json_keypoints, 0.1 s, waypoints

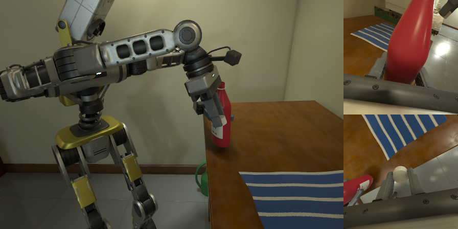R 579 137 209, 28 19 -94, 48 -88 -3, 29. L 471 291 122, 91 -32 -26, -34 -94 -1, 51. Camera 892 -247 433, -73 56 -39, 63 77 -7
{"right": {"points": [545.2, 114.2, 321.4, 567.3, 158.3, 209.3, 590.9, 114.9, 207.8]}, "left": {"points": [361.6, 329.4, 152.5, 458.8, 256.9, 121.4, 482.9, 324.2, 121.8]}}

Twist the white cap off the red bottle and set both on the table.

{"right": {"points": [548.8, 111.4, 284.4, 577.6, 155.7, 174.5, 597.4, 117.9, 172.8]}, "left": {"points": [352.7, 350.6, 152.8, 455.3, 287.3, 122.0, 473.4, 350.7, 122.4]}}
